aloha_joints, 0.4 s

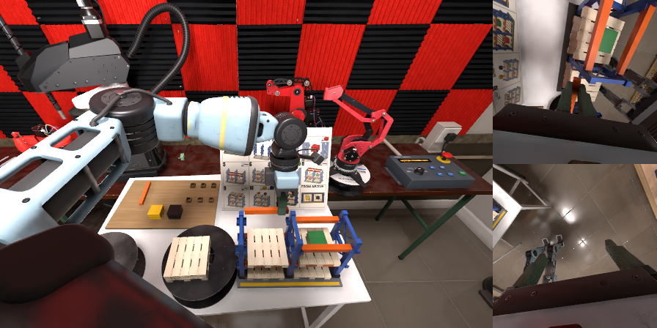R joints 111 87 -66 127 -77 107 -138, 338 -409 313, 0 -1 -100, 0 -100 1, 110. L joints 118 27 -101 87 109 -81 -6, 500 101 185, -22 -13 -97, -86 -43 26, 12. Torso joints 432. Base. Head 27 40. Camera 176 39 602, 68 35 -64, 45 -89 0
[2.059, 0.465, -1.768, 1.516, 1.909, -1.414, -0.107, 0.11, 1.935, 1.517, -1.151, 2.222, -1.348, 1.867, -2.405, 1.00, 0.432, 0.000, 0.000, 0.000, 0.470, 0.699]

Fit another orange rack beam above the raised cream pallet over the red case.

[2.047, 0.464, -1.768, 1.567, 1.910, -1.406, -0.049, 0.07, 1.935, 1.517, -1.151, 2.222, -1.348, 1.867, -2.405, 1.00, 0.432, 0.000, 0.000, 0.001, 0.470, 0.699]
